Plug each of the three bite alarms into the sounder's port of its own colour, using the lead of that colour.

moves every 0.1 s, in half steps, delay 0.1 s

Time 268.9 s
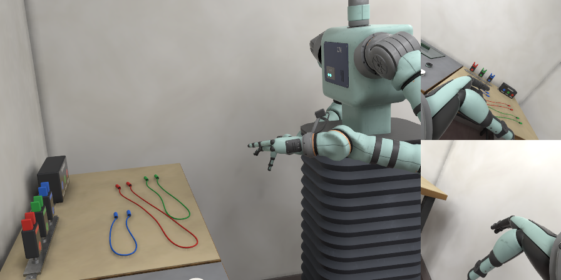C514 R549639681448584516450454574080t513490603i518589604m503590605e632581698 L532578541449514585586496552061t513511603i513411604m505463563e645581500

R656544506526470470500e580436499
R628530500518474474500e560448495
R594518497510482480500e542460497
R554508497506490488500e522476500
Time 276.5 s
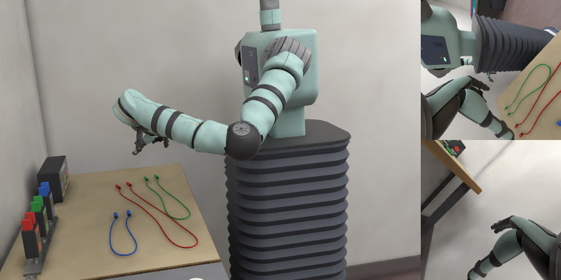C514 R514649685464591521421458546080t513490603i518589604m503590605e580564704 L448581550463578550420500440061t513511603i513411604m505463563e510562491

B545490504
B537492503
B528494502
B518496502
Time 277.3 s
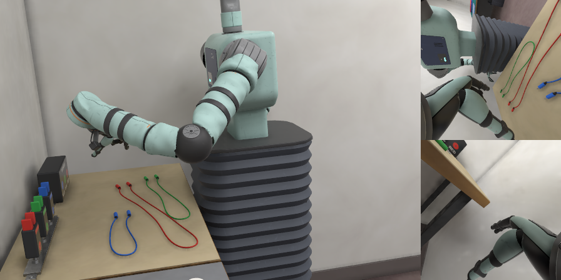C514 R487649685463591521421458544080t513490603i518589604m503590605e552564705 L424580549462578549421500439061t513511603i513411604m505463563e486562491

hold
hold
hold
hold
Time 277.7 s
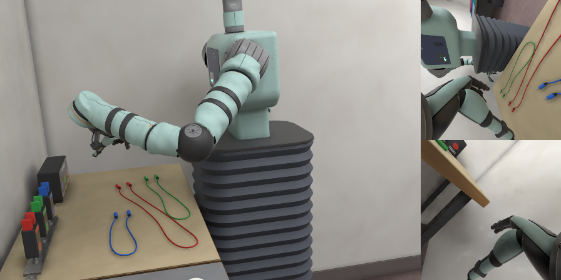C514 R487649685463591521421458544080t513490603i518589604m503590605e552564705 L424580549462578549421500439061t513511603i513411604m505463563e485562492

hold
R502500500 L502498500
R502508500e515506483 L500508500e498502494
R500520500e526516470 L500524500e499512488
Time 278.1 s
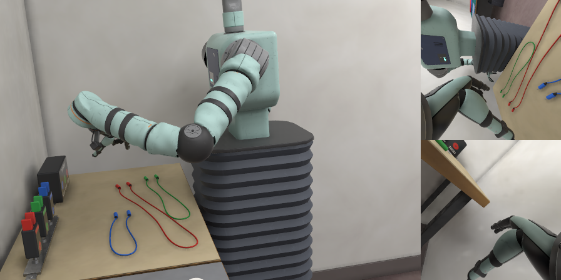C514 R487649685463591521421458544080t513490603i518589604m503590605e553565704 L424581549462578549421500439061t513511603i513411604m505463563e485562491

R502534500e522528468 L500536500e497526486
R500544500e516536467 L500546500e497534488
R500546500500500498500e510538471 L498548500500500498500e497536490
R502540500e508534478 L500540502e497536490
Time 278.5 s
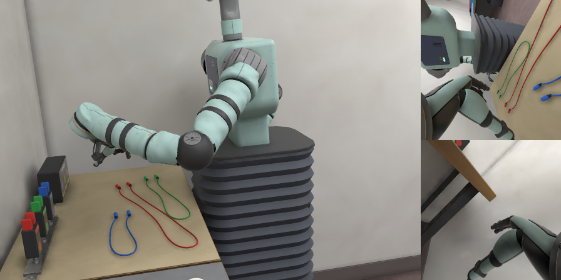C514 R487657685464591521421458544080t513490603i518589604m503590605e556570698 L424589549462578549421500439061t513511603i513411604m505463563e485567489

R502538500e503534482 L500538502e497538490
R502538500e501534484 L500538500e497538490
R500536502e501532486 L500534500e497536490
R500534500e501530486 L502532500e497536490
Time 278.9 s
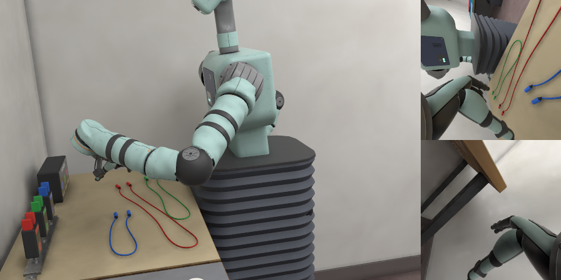C514 R487667685464591521420459544080t513490603i518589604m503590605e557578694 L423599549462579549421500439061t513511603i513411604m505463563e484576487

R500534500e499532488 L502534500e497536490
R500534500e497532488 L500534502e495536490
R500536500e497532486 L500534502e495536488
R500530502500500502500e499530488 L502526500e495532486
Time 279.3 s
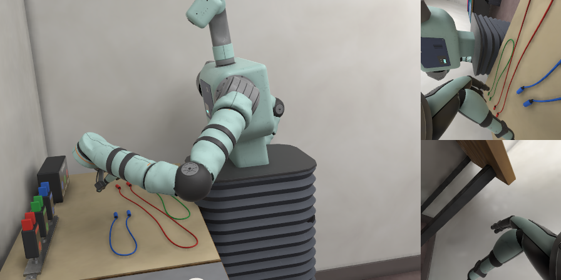C514 R487675685464591521420459544080t513490603i518589604m503590605e557585691 L423608549462579549421500439061t513511603i513411604m505463563e483584485

R500518502e501520490 L502514500500500502500e495522486
Re503508492 L502500502e497506490
R500498500
hold
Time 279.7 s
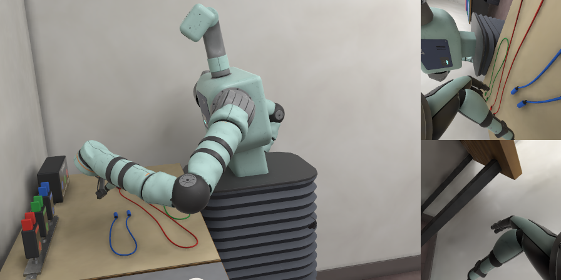C514 R487680685464591521421458544080t513490603i518589604m503590605e557589688 L423612549462578549421500439061t513511603i513411604m505463563e482589482

hold
hold
E504501
E520504
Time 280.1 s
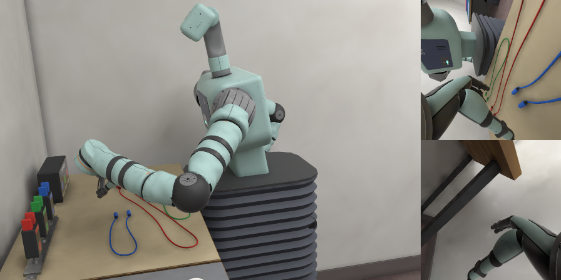C514 R487680685464591521421458544080t513490603i518589604m503590605e557589688 L424611549462578549421500439061t513511603i513411604m505463563e482588482

E540507
E551509
E541507
hold
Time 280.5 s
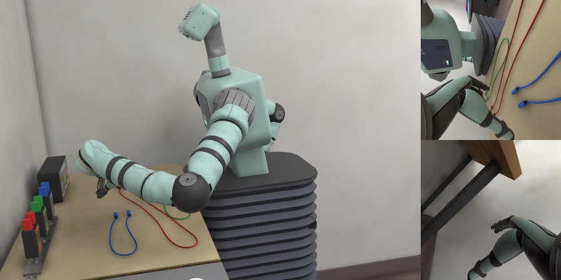C514 R487680685464591521421458544080t513490603i518589604m503590605e557589688 L424611549462578549421500439061t513511603i513411604m505463563e482588482

hold
hold
hold
hold
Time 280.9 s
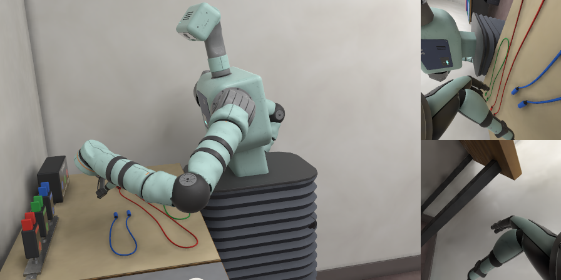C514 R487680685464591521421458544080t513490603i518589604m503590605e557589688 L424611549462578549421500439061t513511603i513411604m505463563e482588482

hold
L502500501500504500500t500499500i500501500
L500502500500506500500t500493501i500507501
L498504499500506500500t500490499i499511496
L500506500500508500500t500487494i500515489
L501508498500512500500t500487488i500513487
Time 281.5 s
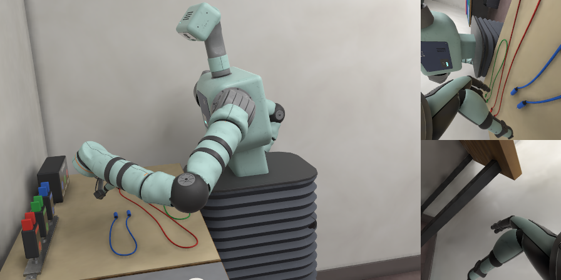C514 R487680685464591521421458544080t513490603i518589604m503590605e557589688 L423612549464578551419500442052t513505604i513418605m505463563e481589482

L499510498500512500500t500489488i501510490
L498512499500514500500t500490491i500510496
L498512499500516500500t501490496i501510499
L499512498500516500500t501491498
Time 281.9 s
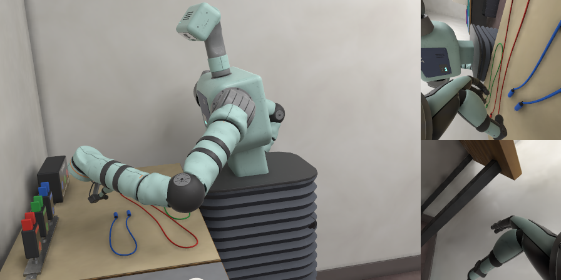C514 R487680685464591521421458544080t513490603i518589604m503590605e557589688 L423615548469578554414500450029t513490592i513434592m505463563e479589484

L499514498499516502500t501495500i501505500
L498512499499514502500t500496500i500504500
L498510499500512500500t500498500i500502499
L499510498500512500500t500495498i501509497m500500498
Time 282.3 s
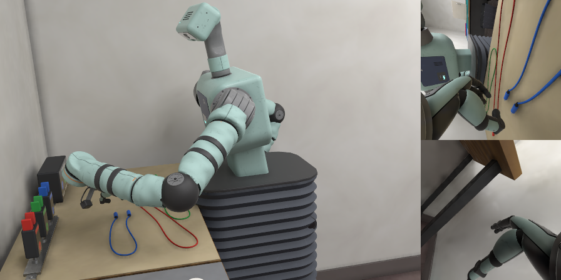C514 R487680685464591521421458544080t513490603i518589604m503590605e557589688 L422619548475578558408500461016t514482591i514442592m505463563e475589486

L499508498500512500500t500500499i500501500m500500499
L500506500498508499500t500499499i500502500
L500504500498506499500t501491498i501506498m500500499
L500502500500506500500t501498501i500498501m500500501
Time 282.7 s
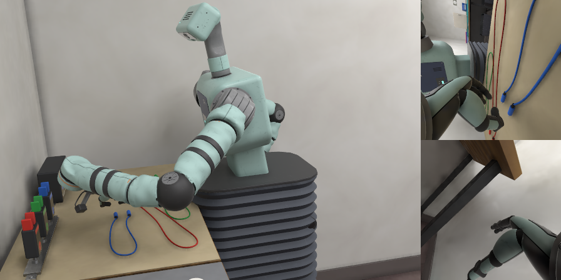C514 R486680685464591521421458544080t513490603i518589604m503590605e557589688 L422621547480578560405501468012t514479590i515446591m505463562e473589487

L500500500t500500501
L502498501499502502500
hold
hold
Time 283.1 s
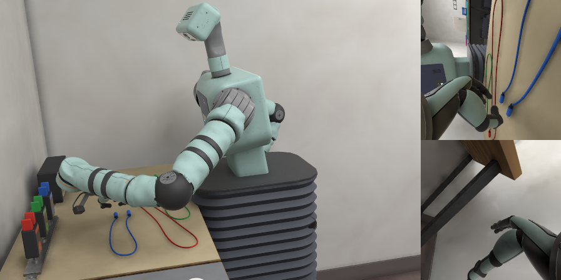C514 R486680685464591521421458544080t513490603i518589604m503590605e557589688 L422622547482578560404500471010t514477590i515445592m505463562e472589488

L502498501
L501500502
L499510512
L493522523
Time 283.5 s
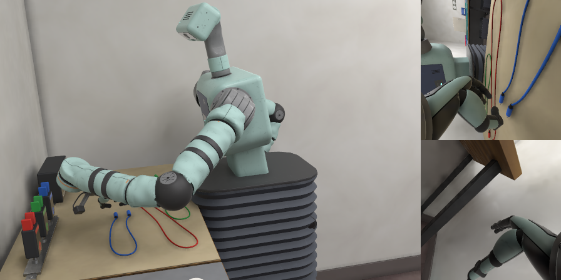C514 R487680685464591521421458544080t513490603i518589604m503590605e557589688 L422623548482578560404500471011t514477590i515444592m505463562e472589488

L490534533
L489540536498500499500
L493536529
L497528518t500497500i500503500
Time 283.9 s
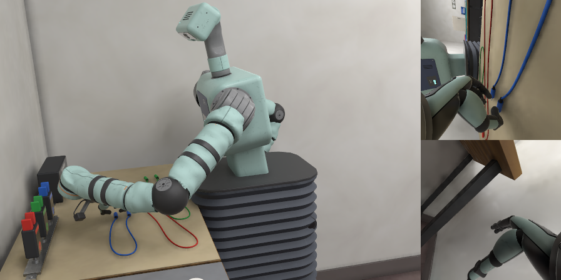C514 R486680685464591521421458544080t513490603i518589604m503590605e557589688 L419631555483578560404501472011t514477590i515444592m505463562e469594494

R502498501 L499522510t500495500i500505500
L502516507
L501508502i501505500
Lt501498500
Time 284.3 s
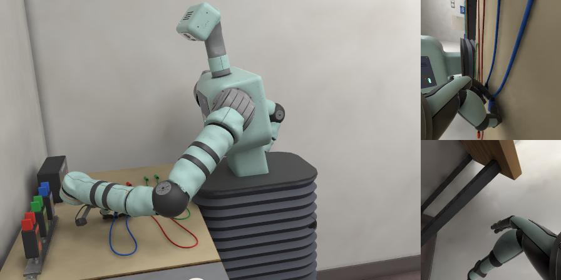C514 R487680685464591521421458544080t513490603i518589604m503590605e557589688 L419635557483578560404500472006t514474590i515448591m505463562e469598497

Li500504501
Lt501498500i500504500
Lt501498500
Lt501497500i501505500
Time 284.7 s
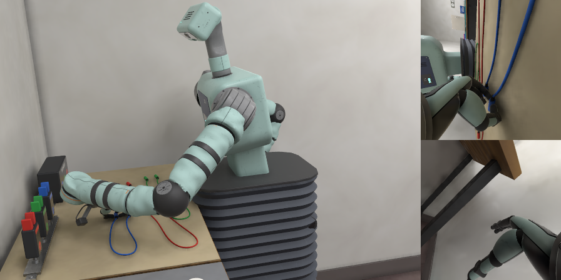C514 R487680685464591521421458544080t513490603i518589604m503590605e557589688 L419635557483578560404500472004t514472590i515449591m505463562e469598497

Lt501496500
hold
Lt501501500i500501500
L498504499t501497498i501504498m500500499
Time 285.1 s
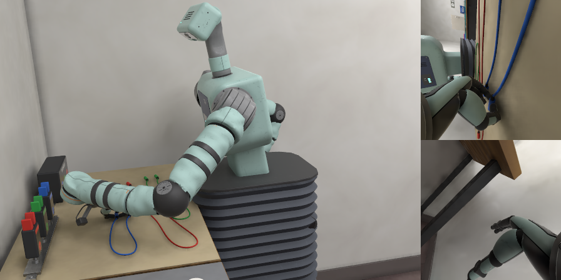C514 R487680685464591521421458544080t513490603i518589604m503590605e557589688 L419635557483578560404500472002t514471591i515449592m505463562e469598497

L498502499t501494496i501508496m500500497
L498500499t502491495i502510495
Lt502492496i502509496m500500497
L498492499m500500497
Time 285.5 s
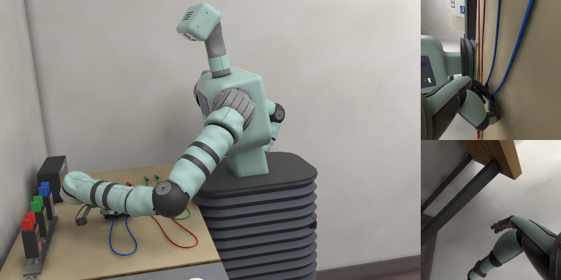C514 R487680685464591521421458544080t513490603i518589604m503590605e557589688 L419635557483578560404500472001t514470589i515449591m505463560e469598497

L499480498
L496470499500494500500t501494497i501507497m500500497
R502498501 L492464500500486500500t500497499i500504499
L486462498500478500500m500500497
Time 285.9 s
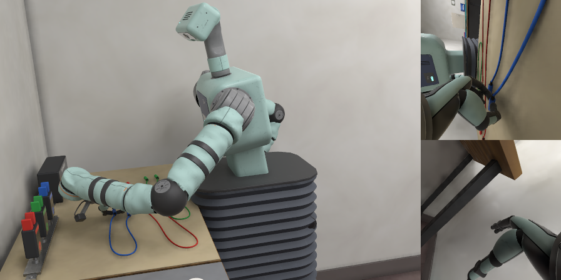C514 R486680685464591521421458544080t513490603i518589604m503590605e557589688 L418631556481578559405500468001t515470590i516450591m505463557e468596496

L482460497500470500500
L478462496501466498500m500500498
L476464495501464498500m500499498
L476470497499464498500
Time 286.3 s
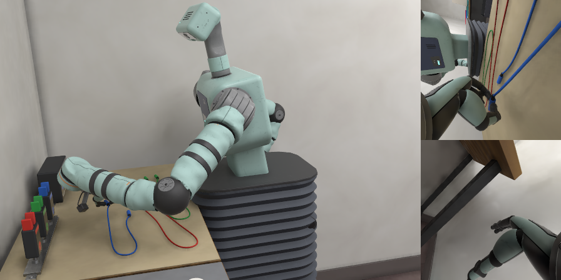C514 R487680685464591521421458544080t513490603i518589604m503590605e557589688 L413623555468579553415501447001t515471590i516450591m505463554e470594493

L478474498498464499500
L476476497500464500500
L476480497500464500500
L478482498500464500500
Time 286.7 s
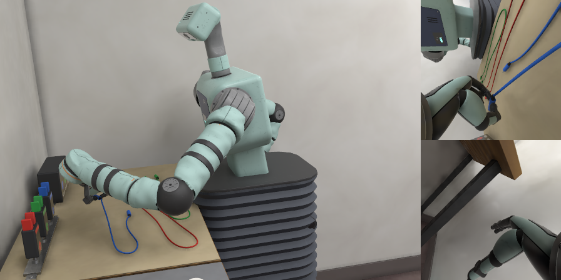C514 R487680685464591521421458544080t513490603i518589604m503590605e557589688 L407618554456580541433501426002t515471590i516450591m505462553e472594491

L478484498500464500500
L476486497498466499500
L476486497499466498500t500496498i500505498
L476488497500464500500
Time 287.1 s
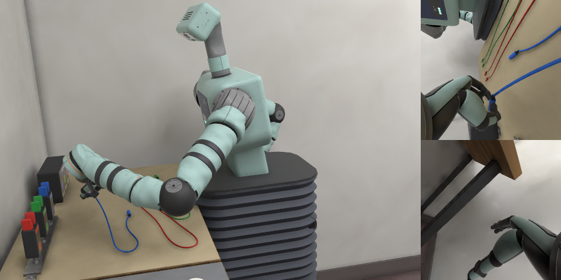C514 R487680685464591521421458544080t513490603i518589604m503590605e557589688 L401616553448581527455501410002t515471590i516450591m505462553e474594490

L476488497500464500500
L476488497498464499500t501495498
L475488499498464499500i501504498
L475488499500464500500i501505498
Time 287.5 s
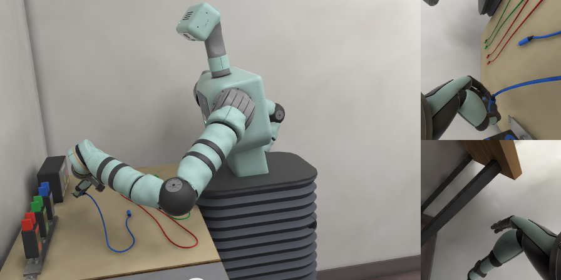C514 R487680685464591521421458544080t513490603i518589604m503590605e557589688 L394614552443582511482501402002t515471590i515450592m505462553e474593489

L475490499500464500500t500495498
L477490500498466499500i501506497e491504510
L480490498498470499500t500493497
L484490497500476500500t501492496i502507496
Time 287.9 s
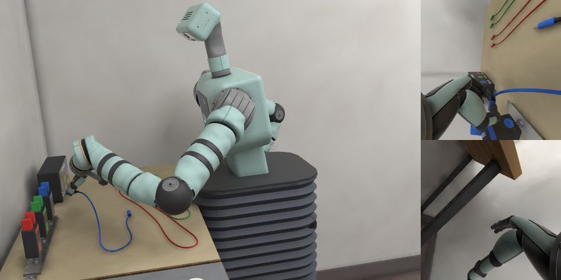C514 R487680685464591521421458544080t513490603i518589604m503590605e557589688 L389612551443582495509500400002t514471590i515451592m505462553e472593491

L490492499500484500500t501494497i501506497
L496494501498490499500t501496498i501504497
hold
hold
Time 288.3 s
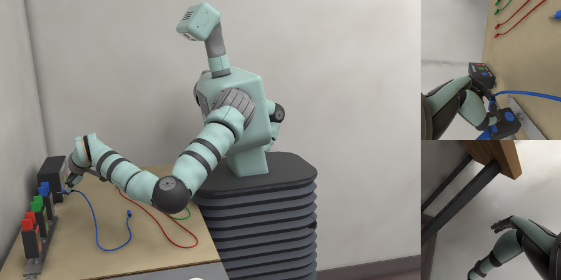C514 R487680685464591521421458544080t513490603i518589604m503590605e557589688 L386611550445582489520500402002t515471590i516451591m505462553e470593492

Li500504498
L502498501
L501512498499502502500
L500532494
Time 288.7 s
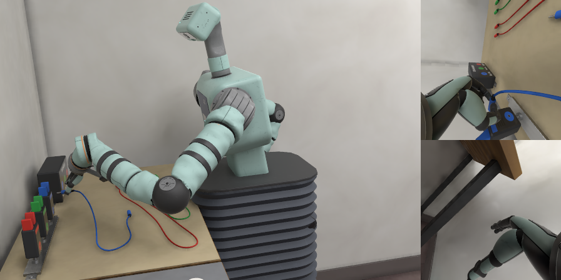C514 R487680685464591521421458544080t513490603i518589604m503590605e557589688 L386612550444582489520500402002t515471590i515450591m505462553e470593492

L500544492501500504500
L498550491
L493538494499502504500
L491518495
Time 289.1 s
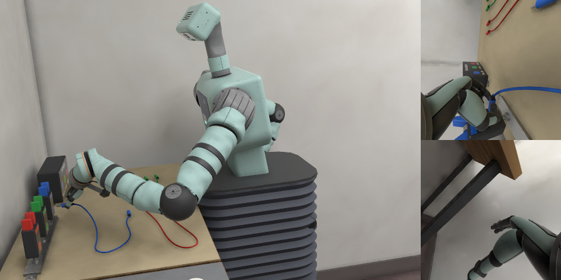C514 R487680685464591521421458544080t513490603i518589604m503590605e557589688 L385623548442581489519500402002t515471590i515450591m505462553e474598493

L490504497
L494496500
L494496500
L494496500
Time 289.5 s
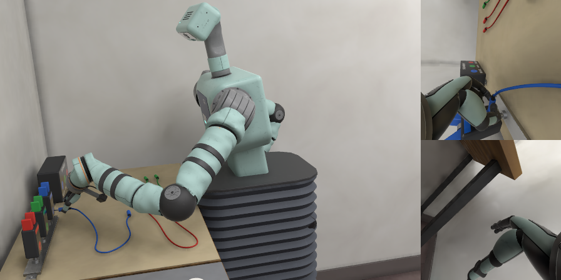C514 R487680685464591521421458544080t513490603i518589604m503590605e557589688 L383624547442580489518500402002t515471590i515450591m505462553e473599494

L496496499
hold
L500496500
hold
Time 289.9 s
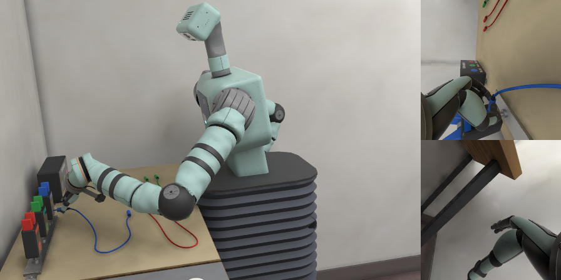C514 R487680685464591521421458544080t513490603i518589604m503590605e557589688 L382624547442580489518500402002t515471590i515450591m505462553e472599495

hold
Lt499495498i501505498
L500496500t500491496i502508496m500500501
L496496499t500490495i502509495
L494496498
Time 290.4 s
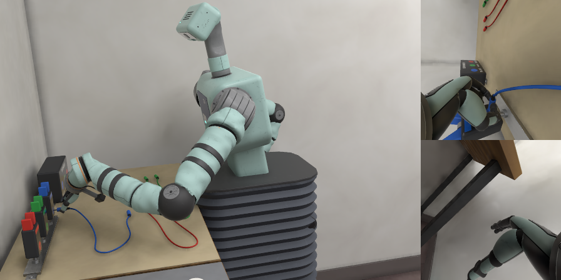C514 R487680685464591521421458544080t513490603i518589604m503590605e557589688 L382624547442580489518500402002t515471590i516450591m505462553e472599495

L492498498t501488494i502512494m500500499
L490498497t501486492i502513492
L488498497t502484491i503515491
L491498495t502482489i504517489
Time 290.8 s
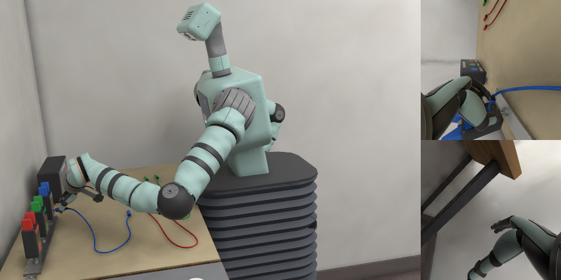C514 R487680685464591521421458544080t513490603i518589604m503590605e557589688 L381624547442580489518500402002t515471590i515450591m505462553e471599495

L489498495t502480487i504518487
L487498494t502479487i504519487
L487498494
L485498494
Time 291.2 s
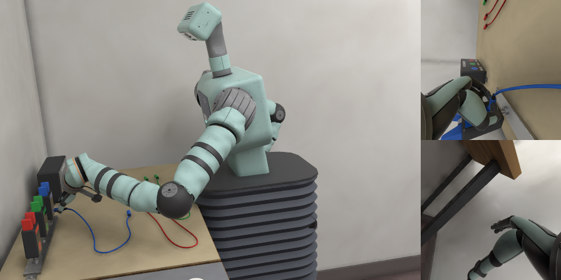C514 R487680685464591521421458544080t513490603i518589604m503590605e557589688 L380624547442580489518500402002t516470590i516450591m505462552e471598496

L483498493
L485500494
L487500494
L491500495500498500500
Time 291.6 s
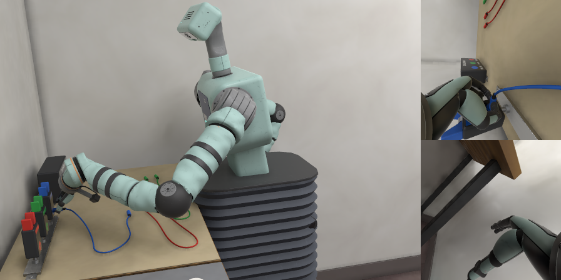C514 R487680685464591520421458544080t513490603i518589604m503590605e557589688 L379624546441580489518500402001t517470591i516450591m505462552e470598496

L497500497
L501500498
L502500501
Lt502480486
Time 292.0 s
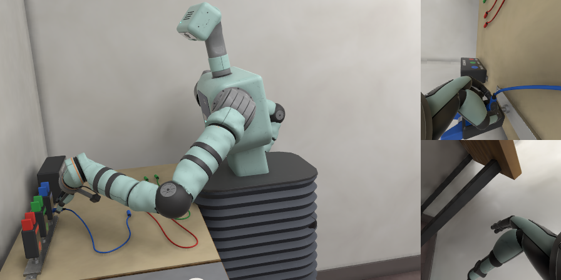C514 R487680685464591521421458544080t513490603i518589604m503590605e557589688 L379624547441580489519500402001t516470591i516450591m505462552e470598496

hold
hold
Lt501489494i502511494
L501498498t499500500i500501500
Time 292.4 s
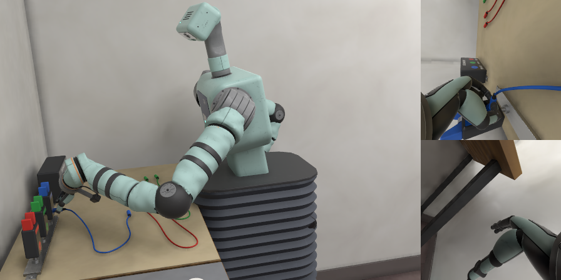C514 R487680685464591521421458544080t513490603i518589604m503590605e557589688 L379624547441580489519500402001t516470591i516450592m505462552e470598496

Lt500501500i500499500
Lt500502500i499498500
Lt500503500i499498500
Lt500504500i499497500
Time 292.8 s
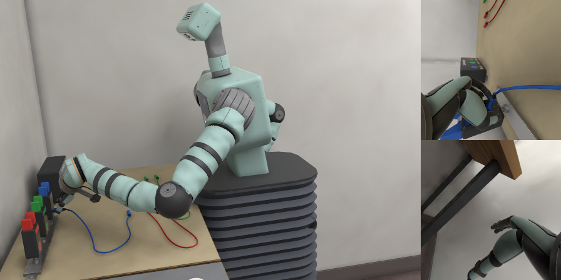C514 R487680685464591521421458544080t513490603i518589604m503590605e557589688 L379624546442580489519500402003t516471591i516448592m505462552e470598496

Lt499506500i499494499m500501504
Lm500502506
Lt498503500i499498500m500502506
Lm500500505
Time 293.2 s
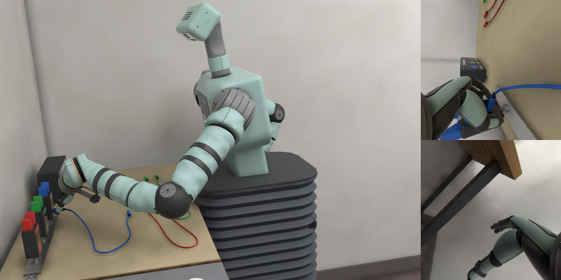C514 R487680685464591521421458544080t513490603i518589604m503590605e557589688 L379624546442580489519500402011t516477591i515443591m505464557e470598496

Lm500499504
Lm500499503
Lm500500502
hold
L510488503
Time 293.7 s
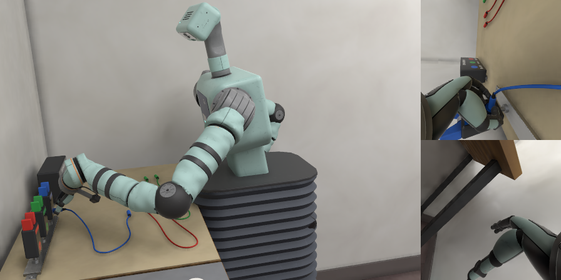C514 R487680685464591521421458544080t513490603i518589604m503590605e557589688 L379624546442580489519500402011t514477591i514444592m505463562e470598496

L522472504
L541458508500502500500
L563452512500504500500e527490472
L569458512500514500500e534490470
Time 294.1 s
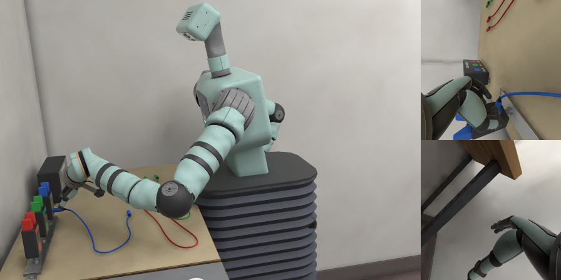C514 R487680685464591521421458544080t513490603i518589604m503590605e557589688 L384619547441580489518500402011t514477591i514444592m505464562e472596493

L565476507500526500500
L554492501500534500500
L544502500502536499500
L537504501502538499500
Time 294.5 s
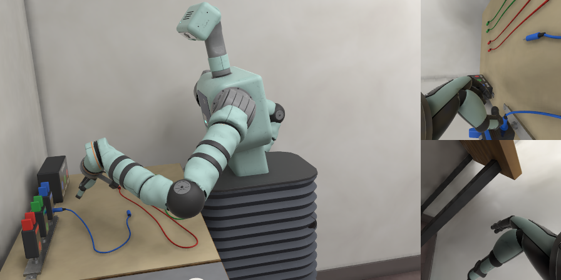C514 R487680685464591521421458544080t513490603i518589604m503590605e557589688 L397613549440580499501499400011t514477591i514444592m505464562e480594486

L535504500500538500500
L534504499500536500500
L534506498502536501500
L534506499502538501500
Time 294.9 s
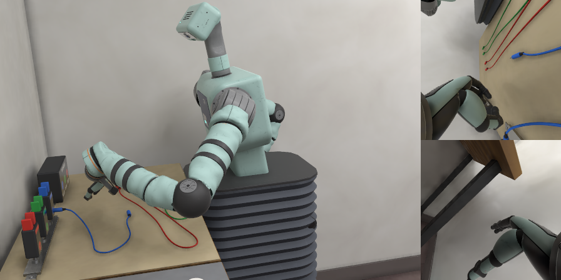C514 R487680685464591521421458544080t513490603i518589604m503590605e557589688 L406615549442580518471500404011t514477591i514444592m505464562e484593484

L534504499500538500500
L532504499500536500500
L532506499500536500500
L533506501500536500500
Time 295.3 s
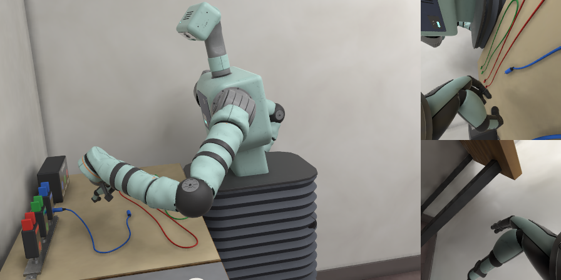C514 R487680685464591521421458544080t513490603i518589604m503590605e557589688 L413617549448579532448500415011t514477591i514444592m505464562e484592483

L533506501500536500500
L532506499500536500500
L532504499500536500500
L531504501500534500500
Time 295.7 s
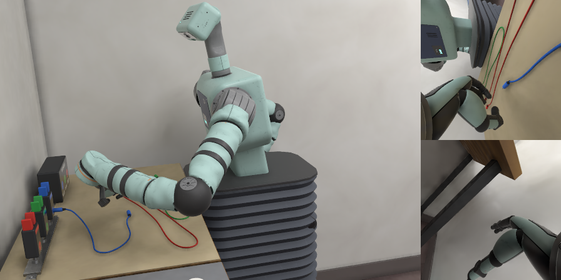C514 R487680685464591521421458544080t513490603i518589604m503590605e557589688 L420619550459579546426500432011t514477591i514444592m505464562e483591483

L531506501500536500500
L531506501500534500500
L527502502500530500500
L522502502500526500500
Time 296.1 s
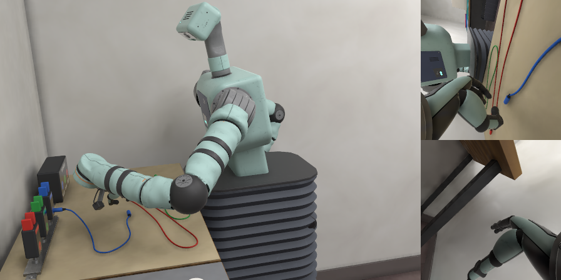C514 R487680685464591521421458544080t513490603i518589604m503590605e557589688 L427621550472578555411500454011t514477591i514444592m505464562e481590483

L518502501500520500500
L512500501500512500500
hold
L502498501498502499500
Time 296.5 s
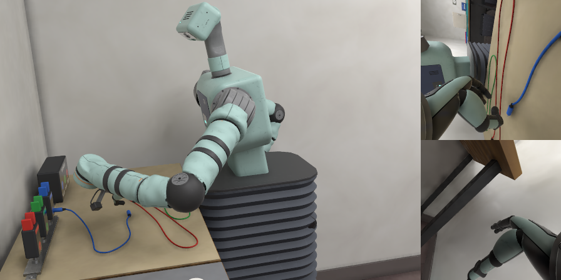C514 R487680685464591521421458544080t513490603i518589604m503590605e557589688 L431622550480578559405500468011t514477591i514444592m505464562e479589484

hold
hold
L499508512
L495522526
